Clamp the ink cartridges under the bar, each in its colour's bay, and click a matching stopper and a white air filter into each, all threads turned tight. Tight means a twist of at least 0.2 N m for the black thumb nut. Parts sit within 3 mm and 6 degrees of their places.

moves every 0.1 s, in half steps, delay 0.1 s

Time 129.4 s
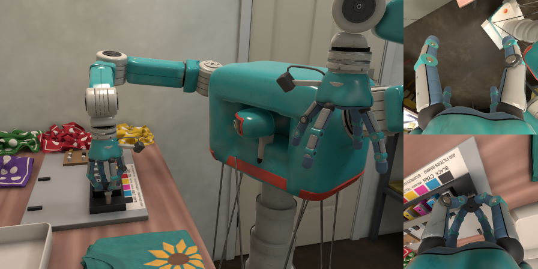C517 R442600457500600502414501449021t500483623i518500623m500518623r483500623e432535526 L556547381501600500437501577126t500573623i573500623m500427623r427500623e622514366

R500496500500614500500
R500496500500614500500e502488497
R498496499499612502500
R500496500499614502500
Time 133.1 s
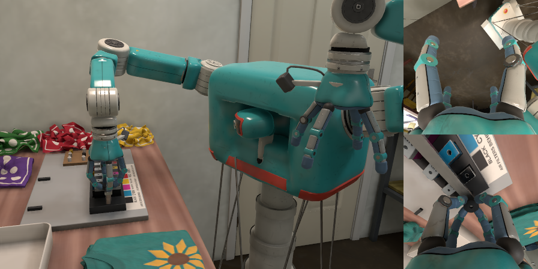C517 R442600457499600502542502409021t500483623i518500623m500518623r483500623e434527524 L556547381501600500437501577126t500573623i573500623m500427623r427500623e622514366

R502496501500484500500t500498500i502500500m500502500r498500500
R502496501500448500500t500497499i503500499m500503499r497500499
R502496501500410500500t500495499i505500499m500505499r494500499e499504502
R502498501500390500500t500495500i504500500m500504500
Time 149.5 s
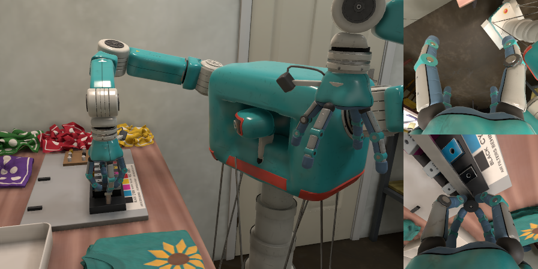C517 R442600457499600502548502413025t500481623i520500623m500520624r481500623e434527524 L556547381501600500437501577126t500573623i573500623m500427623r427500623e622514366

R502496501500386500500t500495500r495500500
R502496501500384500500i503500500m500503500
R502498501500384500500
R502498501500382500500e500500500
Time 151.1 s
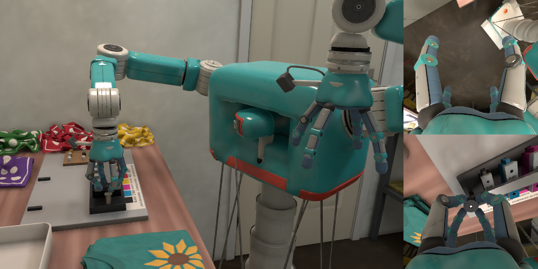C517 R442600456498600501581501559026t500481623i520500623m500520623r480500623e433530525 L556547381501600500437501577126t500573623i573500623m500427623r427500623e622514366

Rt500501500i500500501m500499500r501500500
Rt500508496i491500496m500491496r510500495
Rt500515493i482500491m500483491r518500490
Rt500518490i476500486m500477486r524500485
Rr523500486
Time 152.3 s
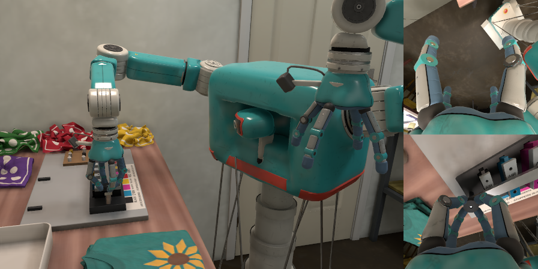C517 R442600456498600501586501551021t500483623i517500622m500517622r483500623e433530525 L556547381501600500437501577126t500573623i573500623m500427623r427500623e622514366

R500498503500546500500
R500498503500536500500
R500498503501526498500
R500498503501520498500
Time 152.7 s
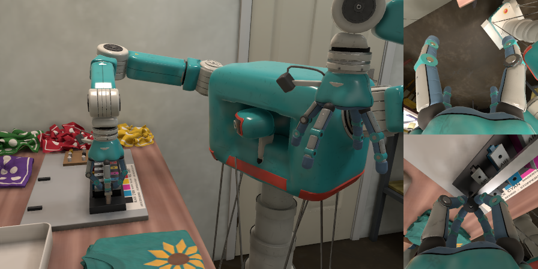C517 R442600456498600501597502525021t500483623i517500622m500518622r483500623e433530525 L556547381501600500437501577126t500573623i573500623m500427623r427500623e622514366

R500498503500518500500
R500498503500518500500
R500498503500518500500
R500498503500518500500
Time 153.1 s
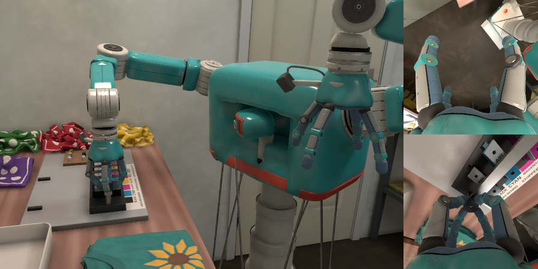C517 R442600456499600501599501513021t500483623i517500622m500518622r483500623e433530525 L556547381501600500437501577126t500573623i573500623m500427623r427500623e622514366

R502498501500498500500
R502498501500492500500
hold
hold
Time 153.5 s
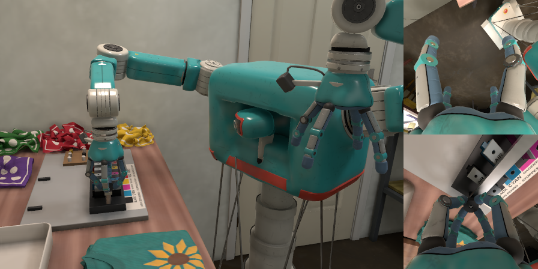C517 R442600456499600501599501513021t500483623i517500622m500518622r483500623e433530525 L556547381501600500437501577126t500573623i573500623m500427623r427500623e622514366

hold
R502498501500496500500t500514493i481499489m500481490r520499489
R502498501500490500500t500506497i492500496m500492496r509500496
R502498501500492500500t500499500i501500500m500501500r499500500
Rt500498500i502500500m500502500r498500500
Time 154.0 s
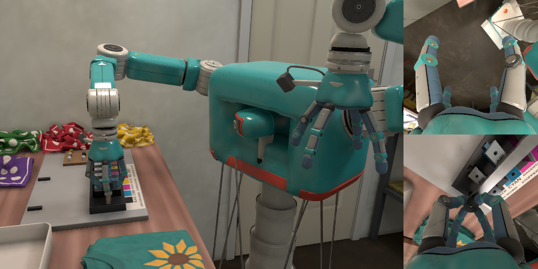C517 R442600456499600501598501518022t500483623i518500622m500518622r483500623e433530525 L556547381501600500437501577126t500573623i573500623m500427623r427500623e622514366

Rt500497500i503500500m500503500r497500500
Rt500497500i503500500m500504500r497500500
Rt500495500i505500500m500505500r495500500
Ri503500500m500503500
R500494500
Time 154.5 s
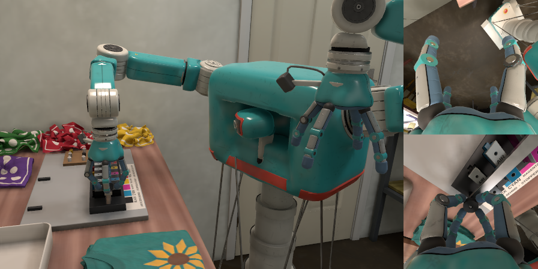C517 R442601456499600501598501518031t500478623i522500623m500523622r479500623e433530525 L556547381501600500437501577126t500573623i573500623m500427623r427500623e622514366

R500480503
R499468509500498500500i501500500
R491466537500492500500r499500500
R482472571500484500500
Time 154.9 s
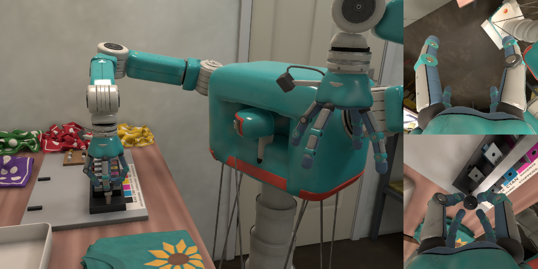C517 R442598457499600501598501519035t500476623i524500623m500524623r476500623e433529526 L556547381501600500437501577126t500573623i573500623m500427623r427500623e622514366

R475484595500472500500
R473494604500460500500
R472496608500454500500
R472496608500452500500
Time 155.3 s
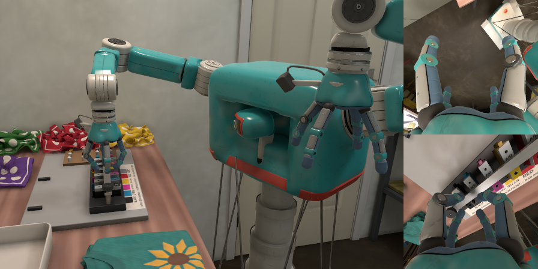C517 R437594475499600501593501538035t500476623i525500623m500524623r475500623e432526545 L556547381501600500437501577126t500573623i573500623m500427623r427500623e622514366

R471498610500452500500e528488606
R471498610500452500500
R471498610500452500500
R471498607500454500500
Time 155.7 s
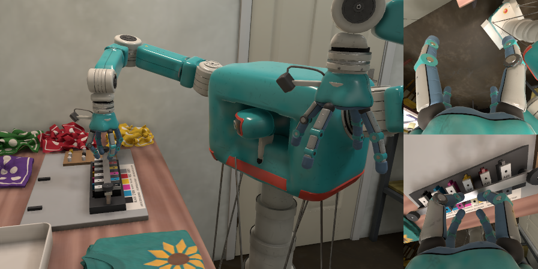C517 R431594499499600500574501568035t500476623i525500623m500524623r475500623e438524569 L556547381501600500437501577126t500573623i573500623m500427623r427500623e622514366

R473498601502458501500
R476500593502466501500
R481504568500480500500
R488506541500492500500
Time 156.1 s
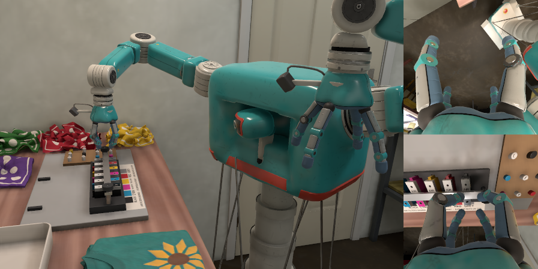C517 R425594521499600500550500587035t500476623i525500623m500524623r475500623e449523587 L556547381501600500437501577126t500573623i573500623m500427623r427500623e622514366

R494504518
hold
R500498503
hold
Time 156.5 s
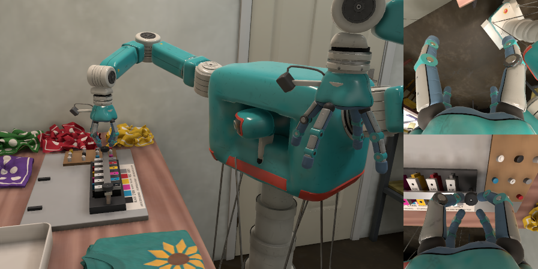C517 R424595526499600500547500588035t500476623i525500623m500524623r475500623e452523590 L556547381501600500437501577126t500573623i573500623m500427623r427500623e622514366

hold
R500506500
R500514500
R500518500
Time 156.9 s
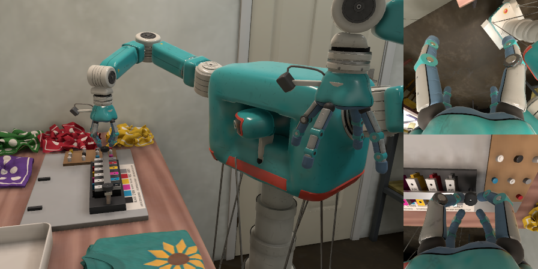C517 R424596527499600500547500588035t500476623i525500623m500524623r475500623e452523590 L556547381501600500437501577126t500573623i573500623m500427623r427500623e622514366

R500516500
hold
R502502501
hold
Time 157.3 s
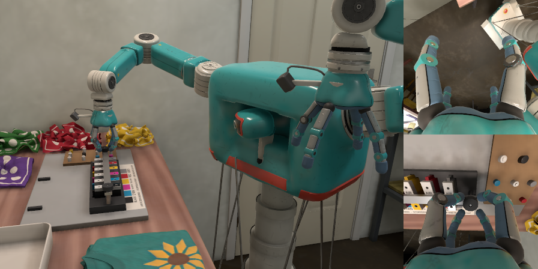C517 R424600527499600501547500588035t500476623i525500623m500524623r475500623e451524589 L556547381501600500437501577126t500573623i573500623m500427623r427500623e622514366

hold
R500498500t500504500i497500500m500497500r504500500
Rt500505500i496500500
Rt500505500m500496500r505500500
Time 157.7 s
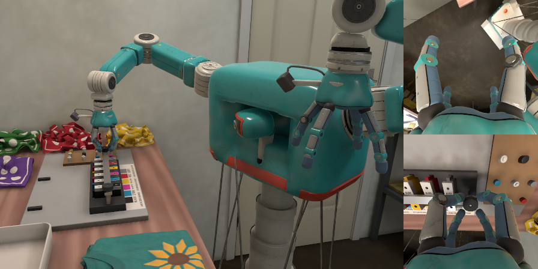C517 R424600527499600500547500588032t500478623i523500623m500523623r477500623e451524590 L556547381501600500437501577126t500573623i573500623m500427623r427500623e622514366

Rt500505500i496500500m500496500r505500500
R502498501t500501500i496500500r505500500
Rt500499500i496500501m500496501r505500500
Ri501500501r501500500
Rt500501500i499500500m500499500r501500500
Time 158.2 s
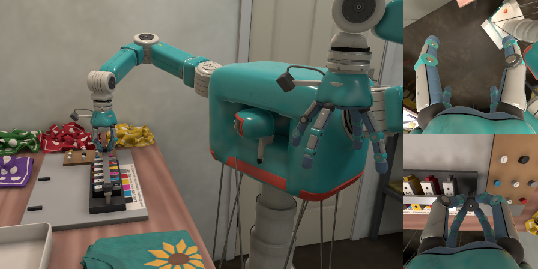C517 R424600527499600500547500588025t500480624i519500624m500518623r482500624e451524589 L556547381501600500437501577126t500573623i573500623m500427623r427500623e622514366

Rt500508497i490500495m500491495r510500495
Rt500515493i480500490m500483490r519500490
Rt500518490i476500486m500477486r525500485
Rt500517491m500478487
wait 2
R502498501500518500500
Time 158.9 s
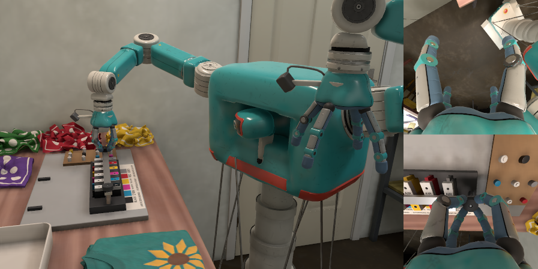C517 R424600527499600500547500588021t500482623i518500623m500516622r484500623e451524589 L556547381501600500437501577126t500573623i573500623m500427623r427500623e622514366

R502498501500538500500
R500498500500546500500
R500498500500546500500
R500498500500546500500
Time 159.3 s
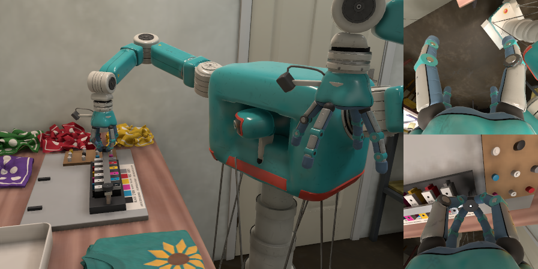C517 R424600526499600501568500573021t500482623i518500622m500516622r484500623e450524589 L556547381501600500437501577126t500573623i573500623m500427623r427500623e622514366

R500498500500546500500
R502498501500548500500
R502498501500548500500
R500498500501548498500
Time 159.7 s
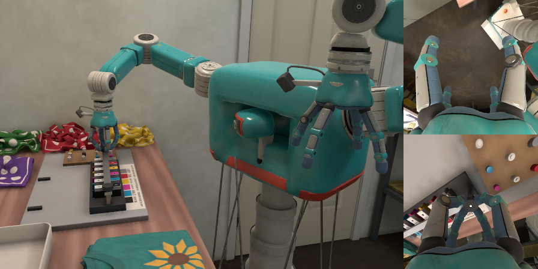C517 R424600526499600501589501546021t500482623i518500622m500516622r484500623e450524589 L556547381501600500437501577126t500573623i573500623m500427623r427500623e622514366

R500498500501546498500
R502498501500546500500
R502498501500548500500e500494497
R502498501500548500500
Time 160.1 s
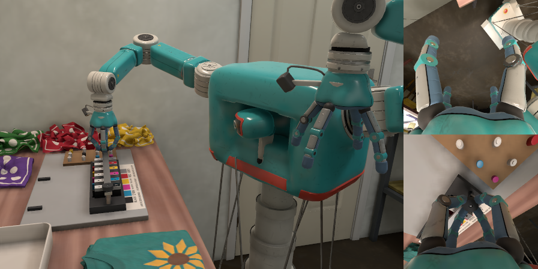C517 R424600526499600501599501513021t500482623i518500622m500516622r484500623e450524589 L556547381501600500437501577126t500573623i573500623m500427623r427500623e622514366

R500498500500546500500
R500498503500546500500
R500498503500548500500
R500498503500548500500
